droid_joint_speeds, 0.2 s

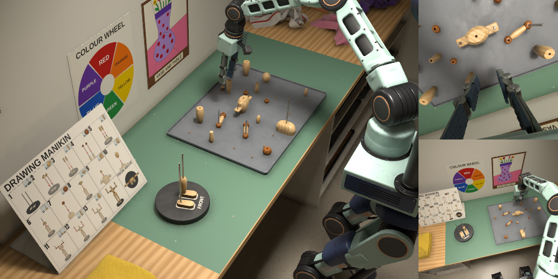R joints 37 57 39 70 -37 57 13, 661 -172 135, 13 -1 -99, 13 99 0, 37. Torso joints 330. Base. Camera -173 1364 1339, 38 -65 -65, -86 -51 0

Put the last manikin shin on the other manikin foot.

[0.04, 0.37, -0.01, -0.71, -0.04, 0.29, -0.07, 0.73, 0.000, 0.000, 0.000, 0.00]
